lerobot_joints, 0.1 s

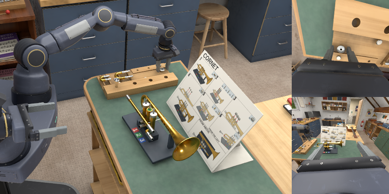R joints 39 -38 -15 137 65 72 59, 292 -262 399, 86 48 -15, 50 -86 13, 110. L joints 38 67 30 34 -47 76 -76, 593 522 28, 0 0 -100, -85 -53 0, 42. Torso joints 576. Base. Camera 541 -982 1130, -1 76 -65, 99 7 7
{"right_j1.pos": 38.7, "right_j2.pos": -38.0, "right_j3.pos": -15.4, "right_j4.pos": 137.0, "right_j5.pos": 64.9, "right_j6.pos": 72.3, "right_j7.pos": 59.2, "right_grip.pos": 100, "left_j1.pos": 38.0, "left_j2.pos": 66.6, "left_j3.pos": 29.8, "left_j4.pos": 34.3, "left_j5.pos": -46.5, "left_j6.pos": 76.2, "left_j7.pos": -76.4, "left_grip.pos": 39, "t1.pos": 575.7, "forward.pos": 0.0, "left.pos": 0.0, "turn_left.pos": 0.0}

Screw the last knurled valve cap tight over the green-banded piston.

{"right_j1.pos": 38.7, "right_j2.pos": -38.0, "right_j3.pos": -15.4, "right_j4.pos": 137.0, "right_j5.pos": 64.9, "right_j6.pos": 72.3, "right_j7.pos": 59.2, "right_grip.pos": 100, "left_j1.pos": 38.0, "left_j2.pos": 66.6, "left_j3.pos": 29.8, "left_j4.pos": 34.2, "left_j5.pos": -46.5, "left_j6.pos": 76.2, "left_j7.pos": -76.4, "left_grip.pos": 17, "t1.pos": 575.7, "forward.pos": 0.0, "left.pos": 0.0, "turn_left.pos": 0.0}
